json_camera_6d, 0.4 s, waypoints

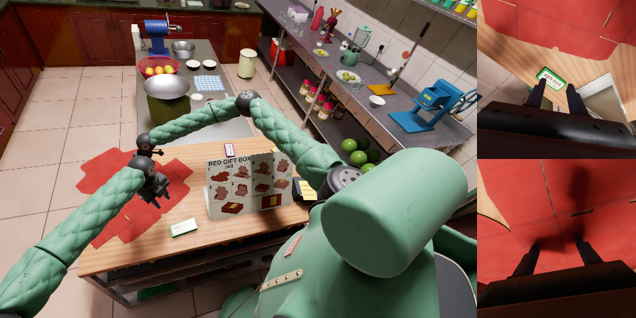R -492 88 1160, -33 79 51, 78 53 -33, 70. L -310 172 934, 10 67 74, 58 -64 51, 40. Base. Camera 1006, 13 -65 -75
{"right": {"position": [-0.492, 0.088, 1.160], "rotation": [0.531, -0.290, 0.796, 0.780, 0.533, -0.327], "gripper": 0.070}, "left": {"position": [-0.310, 0.172, 0.934], "rotation": [-0.812, -0.373, 0.449, 0.575, -0.643, 0.505], "gripper": 0.040}, "base": [0.000, 0.000, 0.000]}

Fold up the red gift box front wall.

{"right": {"position": [-0.494, 0.096, 1.170], "rotation": [0.532, -0.292, 0.795, 0.779, 0.535, -0.326], "gripper": 0.070}, "left": {"position": [-0.319, 0.223, 0.993], "rotation": [-0.834, -0.417, 0.361, 0.550, -0.580, 0.601], "gripper": 0.040}, "base": [0.000, 0.000, 0.000]}
